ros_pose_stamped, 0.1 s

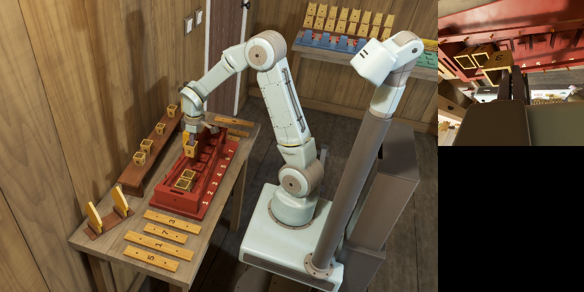R 478 -85 172, -1 8 -100, 5 -100 -8, 3. Base. Camera 59 870 979, 24 -75 -62, -94 -35 5
pose: {position: {x: 0.4779, y: -0.0847, z: 0.1716}, orientation: {x: -0.999, y: -0.025, z: 0.002, w: 0.039}}
gripper: {position: 0.0027}
base: {forward: 0.0000, left: 0.0000, turn_left: 0.000}

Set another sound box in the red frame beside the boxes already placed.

pose: {position: {x: 0.4611, y: -0.0688, z: 0.1376}, orientation: {x: -0.999, y: -0.021, z: 0.002, w: 0.039}}
gripper: {position: 0.0000}
base: {forward: 0.0000, left: -0.0001, turn_left: 0.000}
